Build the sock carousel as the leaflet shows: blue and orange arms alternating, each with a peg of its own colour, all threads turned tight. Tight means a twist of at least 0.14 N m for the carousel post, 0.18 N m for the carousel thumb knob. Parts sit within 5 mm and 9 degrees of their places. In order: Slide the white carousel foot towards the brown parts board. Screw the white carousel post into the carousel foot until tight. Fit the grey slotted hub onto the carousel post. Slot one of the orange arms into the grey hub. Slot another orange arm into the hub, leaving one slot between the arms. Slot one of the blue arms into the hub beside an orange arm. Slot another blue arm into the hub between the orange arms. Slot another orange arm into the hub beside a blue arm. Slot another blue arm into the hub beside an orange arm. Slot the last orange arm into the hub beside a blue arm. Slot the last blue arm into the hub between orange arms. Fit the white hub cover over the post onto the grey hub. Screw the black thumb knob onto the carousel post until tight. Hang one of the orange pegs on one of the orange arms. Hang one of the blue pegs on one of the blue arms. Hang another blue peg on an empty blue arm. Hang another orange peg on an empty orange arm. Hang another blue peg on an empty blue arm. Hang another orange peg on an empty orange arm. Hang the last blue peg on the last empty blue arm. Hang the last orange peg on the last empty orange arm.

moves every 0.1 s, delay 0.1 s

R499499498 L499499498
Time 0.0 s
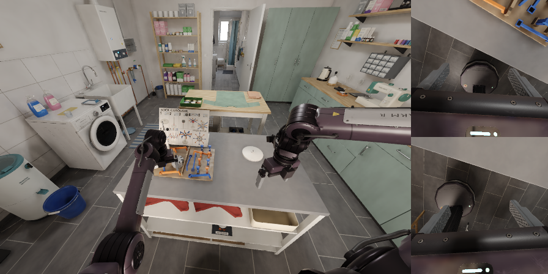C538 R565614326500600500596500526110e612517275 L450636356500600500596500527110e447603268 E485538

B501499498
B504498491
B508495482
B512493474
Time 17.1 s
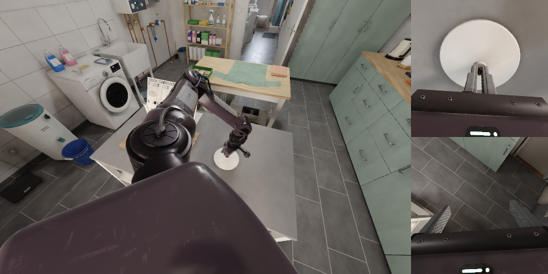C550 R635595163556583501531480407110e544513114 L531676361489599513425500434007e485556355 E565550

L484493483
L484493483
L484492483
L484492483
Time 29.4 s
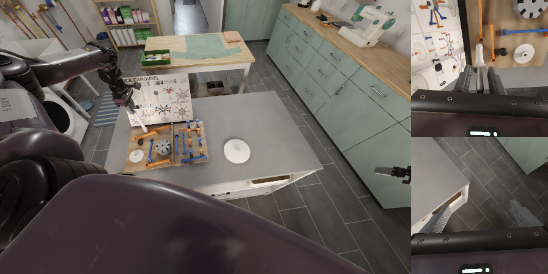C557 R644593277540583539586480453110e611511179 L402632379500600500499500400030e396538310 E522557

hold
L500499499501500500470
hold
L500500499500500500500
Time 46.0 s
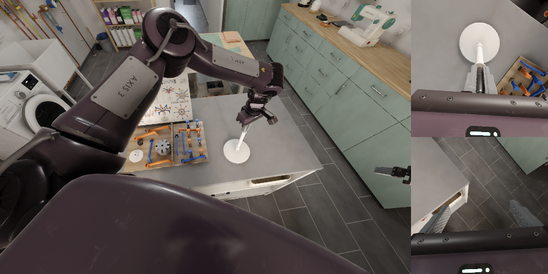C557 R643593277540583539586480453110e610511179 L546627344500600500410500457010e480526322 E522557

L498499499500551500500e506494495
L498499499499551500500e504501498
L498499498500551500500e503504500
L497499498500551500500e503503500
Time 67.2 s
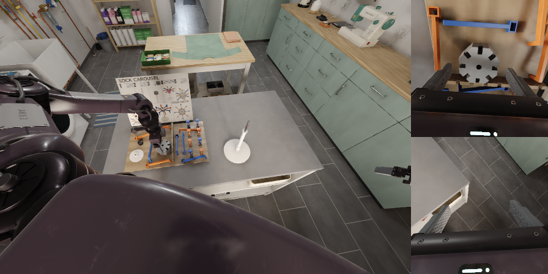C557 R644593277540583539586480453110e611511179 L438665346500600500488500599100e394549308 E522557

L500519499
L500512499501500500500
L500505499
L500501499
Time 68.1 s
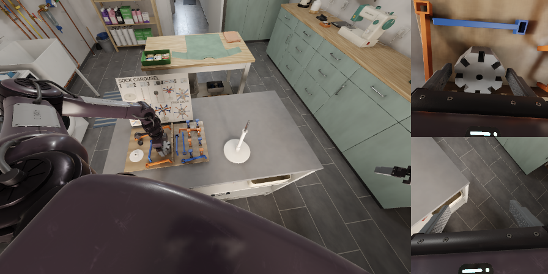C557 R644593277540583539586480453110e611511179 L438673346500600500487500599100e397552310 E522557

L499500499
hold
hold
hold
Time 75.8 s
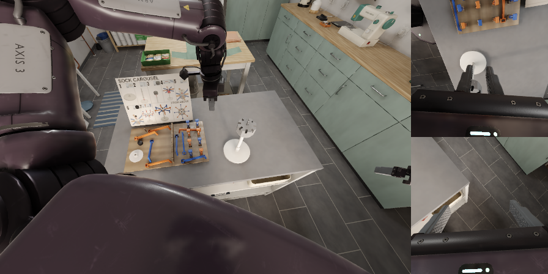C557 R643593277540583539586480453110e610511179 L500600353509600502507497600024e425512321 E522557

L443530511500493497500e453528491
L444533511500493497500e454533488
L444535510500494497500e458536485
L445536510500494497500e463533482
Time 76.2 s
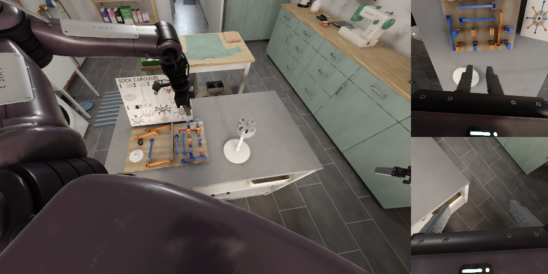C557 R644593277540583539586480453110e611511179 L478612358513599503498497600024e409522317 E522557

L446537510500493497500e469531481
L448538510500493497500e475528482
L448539509500494497500e480524483
L449539509500495497500e486517487
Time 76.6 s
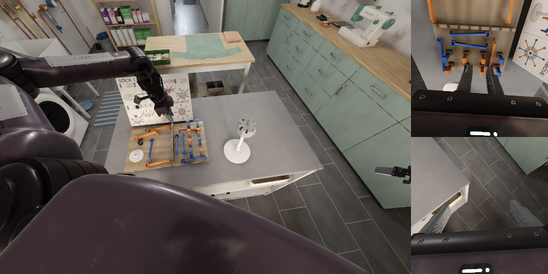C557 R644593277540583539586480453110e611511179 L455629363518598504488498599024e395537308 E522557

L450540509500495497500
L451541509500495497500
L452541509500496498500
L458536508501497499500
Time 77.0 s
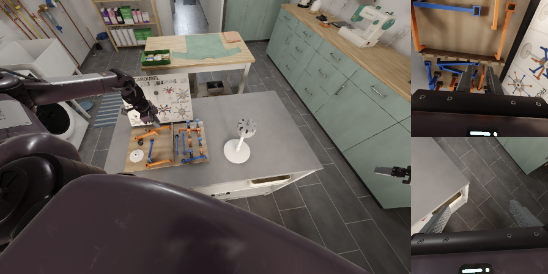C557 R644593277540583539586480453110e611511179 L430650368523597505480500598024e391545304 E522557

L465530506501497499500
L476521504
L486512501
L494504500
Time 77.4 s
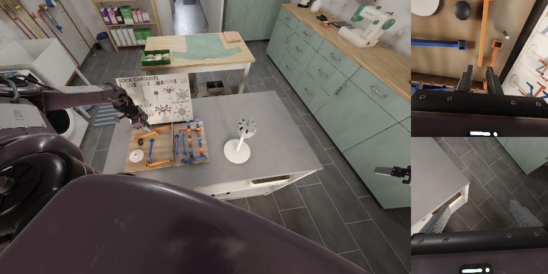C557 R644593277540583539586480453110e611511179 L417661371524597506477500597024e393548306 E522557

hold
L501499499
hold
hold
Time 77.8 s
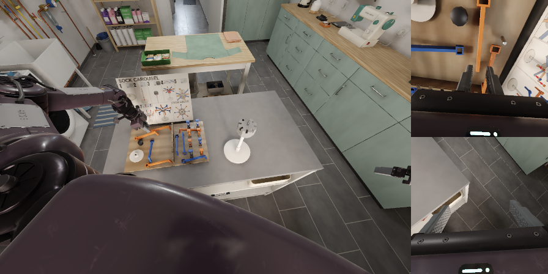C557 R644593277540583539586480453110e611511179 L415663371523597506477500597024e393548307 E522557

hold
L501499498
L502499498
hold
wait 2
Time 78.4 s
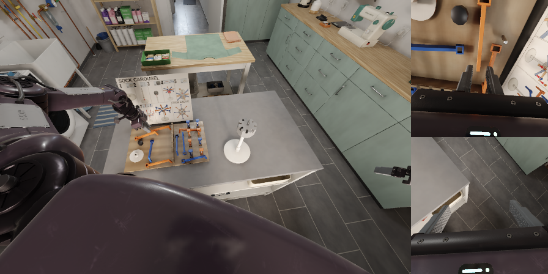C557 R644593277540583539586480453110e611511179 L416663371523597506477500597024e393548306 E522557

L500506498
L500515498
L500520498
L500521498
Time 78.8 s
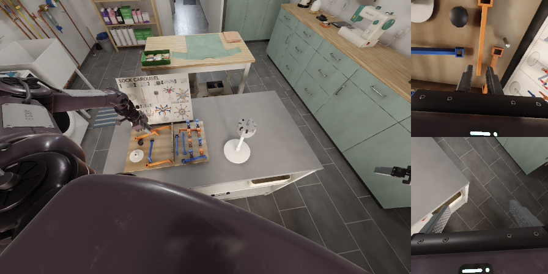C557 R644593277540583539586480453110e611511179 L416669371524597506477500597024e395551308 E522557

L500515498
L500508499500499500476
L500504499
hold
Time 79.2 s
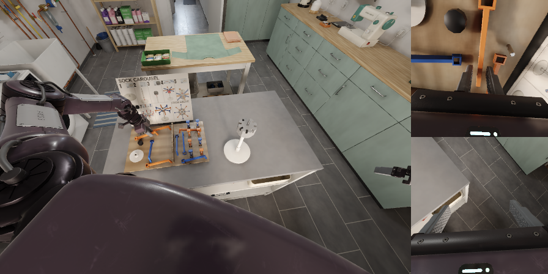C557 R644593277540583539586480453110e611511179 L416674370524597506476500597024e397553310 E522557

hold
L500499499
hold
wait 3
L500489499
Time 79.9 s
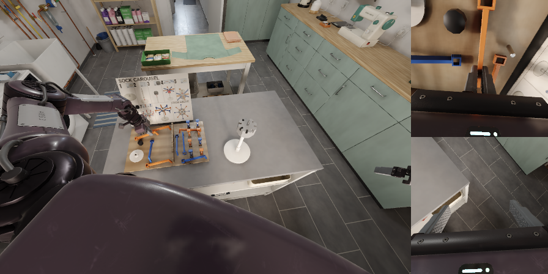C557 R644593277540583539586480453110e611511179 L416674370523597506476500597007e397553310 E522557

L500478499
L500467499
L501461498
L507464497500501500500
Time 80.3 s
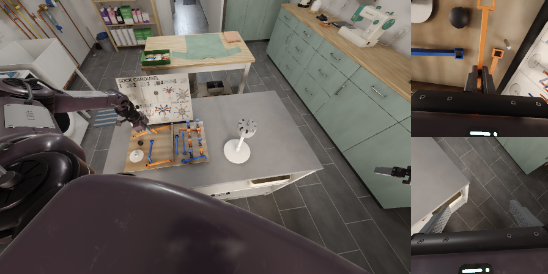C557 R644593277540583539586480453110e611511179 L416665370523597506476500597007e394549307 E522557

L516471496500502500500
L532473493500503501500
L547473490500504502500
L556474489500505503500
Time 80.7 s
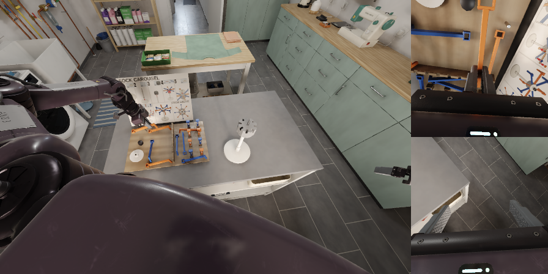C557 R644593277540583539586480453110e612511179 L423651369523597506478499598007e390545302 E522557

L559475488500506504500
L558475488500507504500
L557475488500508504500e522489523
L557475488500508504500e527487526
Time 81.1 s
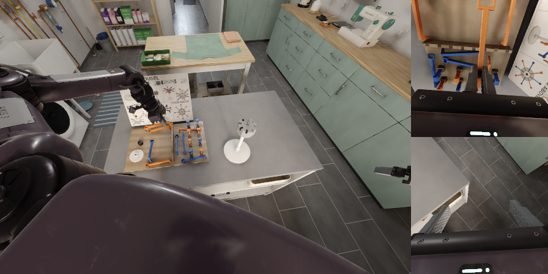C557 R644593277540583539586480453110e611511179 L448640364518598504487498599007e393543307 E522557

L557474487500508504500e533487527
L557474488500509504500e537487527
L556473488500509504500e542487526
L557472488500508504500e547484524
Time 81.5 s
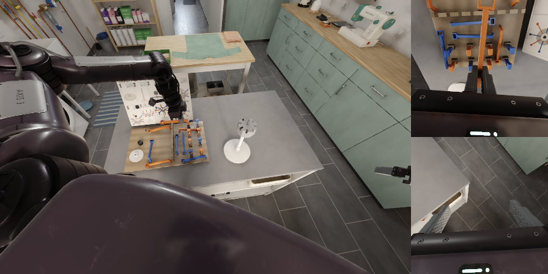C557 R644593277540583539586480453110e611511179 L477627358511599503502497600007e411535321 E522557

L556473487500508504500e552478520
L556473488499508504500e556473515
L556473488499508503500e561470509
L557475488499507503500e562475504
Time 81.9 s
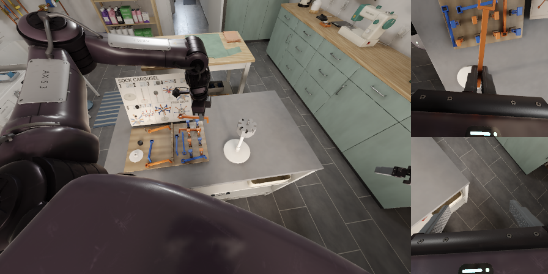C557 R644593277540583539586480453110e611511179 L499617354506600501513498599007e429527327 E522557

L556479488500506503500e563477497
L550485489500505502500e557485494
L542490491500504501500e546494493
L528495494
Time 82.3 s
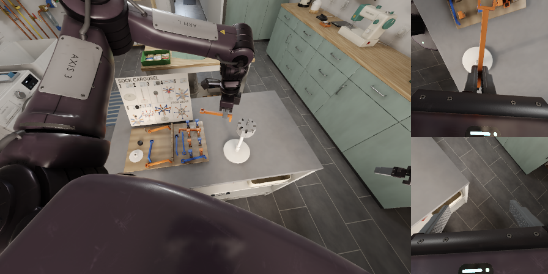C557 R643593277540583539586480453110e610511179 L524608349501600500523500597007e455517326 E522557

L515498496500501500500
L505499498
L500499499
hold
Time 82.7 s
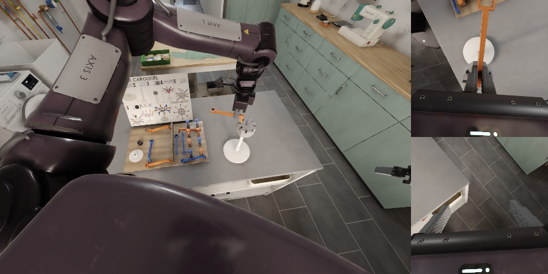C557 R643593277540583539586480453110e610511179 L533607347500600500525500597007e464516325 E522557

hold
hold
hold
L497500500
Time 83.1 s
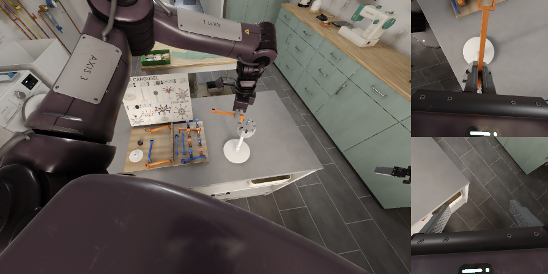C557 R643593277540583539586480453110e610511179 L533607347500600500525500597007e464516325 E522557

hold
hold
hold
L498499499
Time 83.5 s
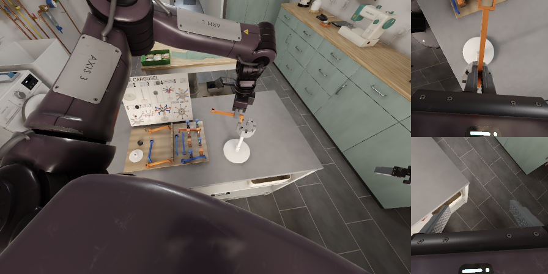C557 R643593277540583539586480453110e610511179 L533607347500600500525500597007e464516325 E522557

hold
L498501499
L498505499
L498508499
L498509499
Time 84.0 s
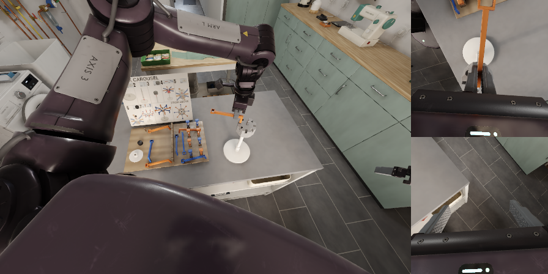C557 R643593277540583539586480453110e610511179 L533608347500600500525500597007e464517325 E522557

L498507499
L499503499
L499500499
hold
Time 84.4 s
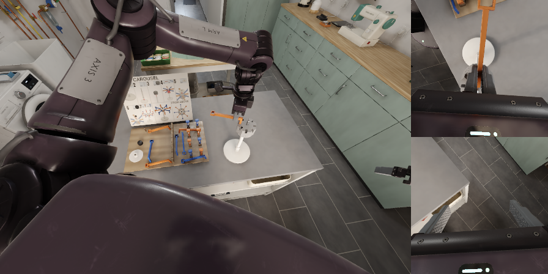C557 R643593277540583539586480453110e610511179 L533611347500600500525500597007e464519325 E522557

hold
L499503499
L499507499
L499511499
L498512499
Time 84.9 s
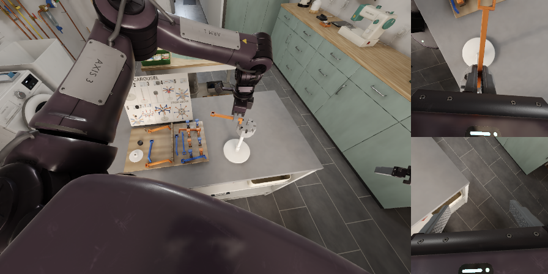C557 R643593277540583539586480453110e610511179 L533613347500600500525500597007e465520326 E522557

L498512499
L498511499
L498509499
L498506499
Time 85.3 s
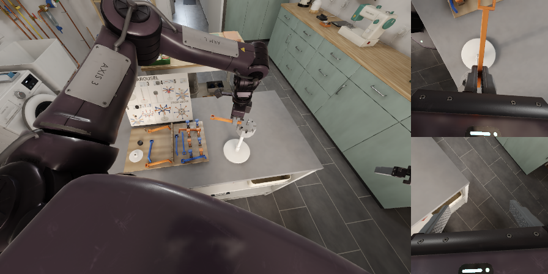C557 R643593277540583539586480453110e610511179 L533619347500600500525500597007e465523326 E522557

hold
hold
hold
L498499499501500502500
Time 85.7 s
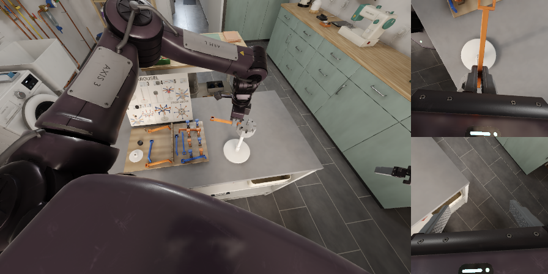C557 R643593277540583539586480453110e610511179 L533620347500600500525500597007e465523327 E522557

L498498499501500504500
L499498499501500505500
L499498499501500504500
L498499499501500503500
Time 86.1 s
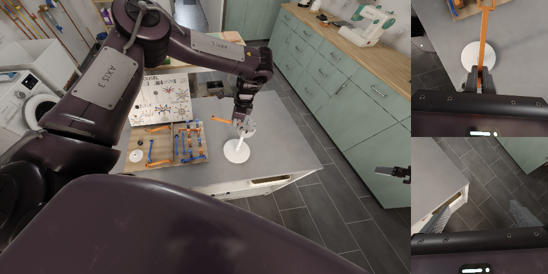C557 R643593277540583539586480453110e610511179 L533619347495600501525500597007e469523325 E522557

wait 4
L498501500
hold
hold
hold
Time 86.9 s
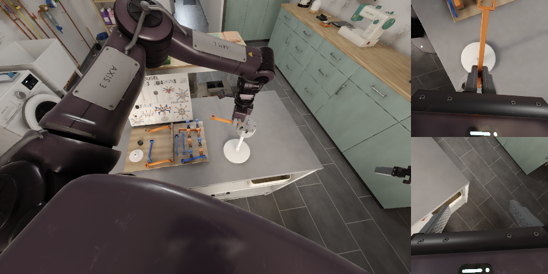C557 R643593277540583539586480453110e610511179 L533619347494600501525500597007e470523325 E522557

L498502499
hold
hold
hold
L498501500
L498499500
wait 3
L498500499
hold
hold
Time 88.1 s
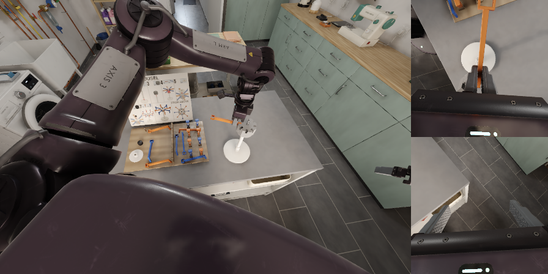C557 R643593277540583539586480453110e610511179 L533619347494600501525500597007e470523325 E522557

L498501499
hold
hold
L498502500
hold
hold
L498501499
L498499500
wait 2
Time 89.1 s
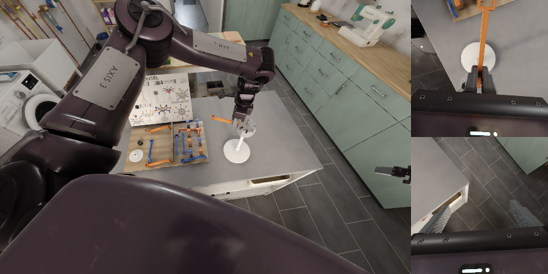C557 R643593277540583539586480453110e610511179 L533619347494600501525501597007e470523325 E522557

hold
L498500499
hold
hold
L498501500
hold
L498502499
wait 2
L498500500501500504500
L499498499502500507500
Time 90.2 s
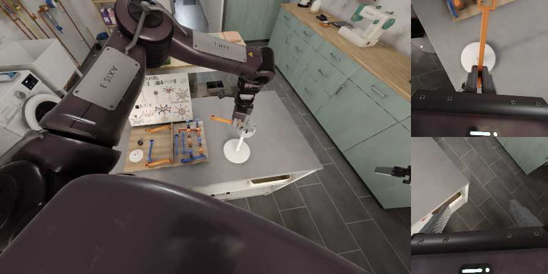C557 R643593277540583539586480453110e610511179 L533619347494600501525500597007e470523325 E522557

L499498499502500506500
hold
hold
hold
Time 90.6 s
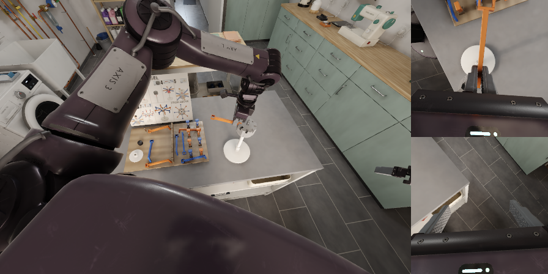C557 R643593277540583539586480453110e610511179 L533619347489599503525500597007e474523324 E522557

L499498499500499501513
hold
hold
hold
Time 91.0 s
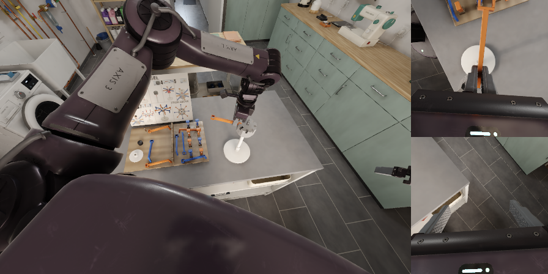C557 R643593277540583539586480453110e610511179 L533619347489599502525501597007e474523324 E522557

hold
hold
L493496501501500501504
L485491503500499500500
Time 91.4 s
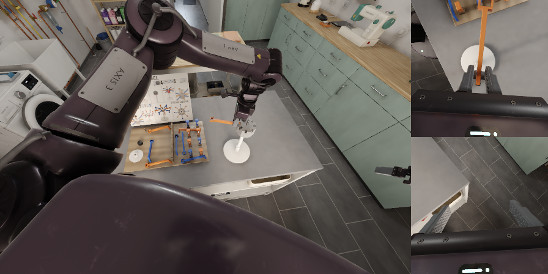C557 R643593277540583539586480453110e610511179 L533619347488599502525501597020e475523323 E522557

L471484506500498499500
L456476511500497498500e461479504
L445477510500495498500e453475500
L442487504500494498500e449484499
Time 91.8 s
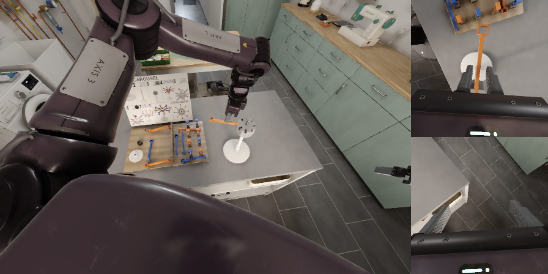C557 R643593277540583539586480453110e610511179 L521612351489599503522500598024e462517325 E522557

L442502497500494498500e448497500
L444515491500494498500e447510501
L447527485500493498500e448519500
L448535481500492498500
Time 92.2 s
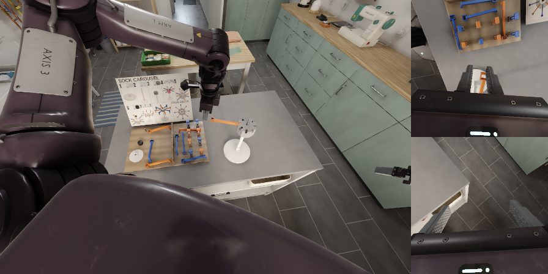C557 R644593277540583539586480453110e611511179 L494614350493600502511499599024e432517325 E522557

L450539478500492498500
L453541476500492498500e453533490
L455542476500492497500e451544485
L455543476499493497500e451545478
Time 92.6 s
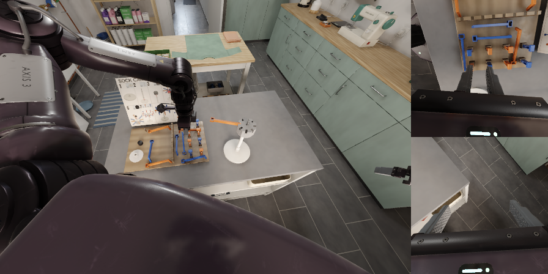C557 R644593277540583539586480453110e611511179 L475629341495600501500499600024e415526321 E522557

L456543475500493498500e458539474
Re503502502 L456543475500493498500e463531470
L460539477500495498500e470520470
L465535479500496499500e478515474
